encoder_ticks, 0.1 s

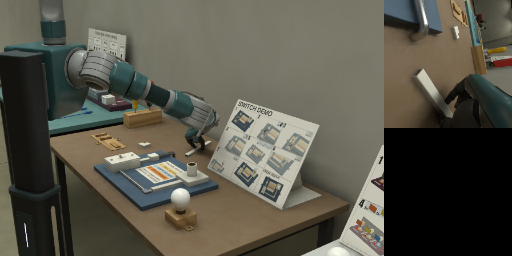R joints 52 42 -70 63 107 -36 -102, 663 -195 -3, 52 -3 -85, 7 100 0, 11, tips 15 28 125, 15 65 126, 6 43 74, -10 41 66, -21 39 59. Torso joints 776. Base. Camera -1007 -1050 688, 84 45 -31, 47 -88 -1
2636,2522,1256,2768,3270,1639,888,11,15,28,125,15,65,126,6,43,74,-10,41,66,-21,39,59,776,0,0,2048

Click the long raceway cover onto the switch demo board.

2636,2521,1256,2768,3270,1639,888,4,15,33,125,16,59,126,6,43,74,-10,41,65,-21,39,59,776,0,0,2048
